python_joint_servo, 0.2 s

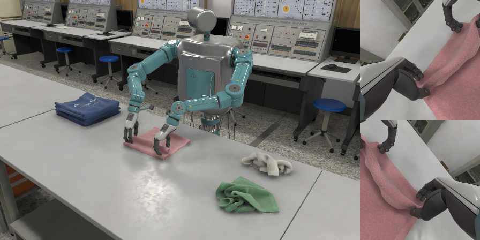R joints 76 19 -82 68 48 -57 43, 635 -93 834, -7 -1 -100, 97 22 -7, 33, tips 15 22 125, 22 70 126, 4 71 125. L joints 75 22 -80 69 48 -58 43, 633 108 833, -7 2 -100, -98 20 7, 35, tips 15 -21 125, 21 -71 126, 5 -72 126. Torso joints 287. Base. Camera 1632 934 1598, -73 -53 -42, -59 81 0
right.servo_j([1.330, 0.339, -1.423, 1.183, 0.844, -0.998, 0.756])
right.gripper.move(0.033)
right.move_thumb(0.015, 0.022, 0.125)
right.move_index(0.022, 0.070, 0.126)
right.move_middle(0.004, 0.071, 0.125)
left.servo_j([1.314, 0.376, -1.402, 1.212, 0.831, -1.008, 0.754])
left.gripper.move(0.035)
left.move_thumb(0.015, -0.021, 0.125)
left.move_index(0.021, -0.071, 0.126)
left.move_middle(0.005, -0.072, 0.126)
torso.move(0.287)
base.move(0.000, 0.000, 0.000)

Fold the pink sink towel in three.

right.servo_j([1.344, 0.351, -1.455, 1.206, 0.854, -0.993, 0.782])
right.gripper.move(0.052)
right.move_thumb(0.015, 0.014, 0.125)
right.move_index(0.021, 0.079, 0.125)
right.move_middle(0.004, 0.079, 0.125)
left.servo_j([1.311, 0.386, -1.403, 1.236, 0.824, -1.015, 0.767])
left.gripper.move(0.050)
left.move_thumb(0.015, -0.014, 0.124)
left.move_index(0.022, -0.078, 0.125)
left.move_middle(0.004, -0.078, 0.125)
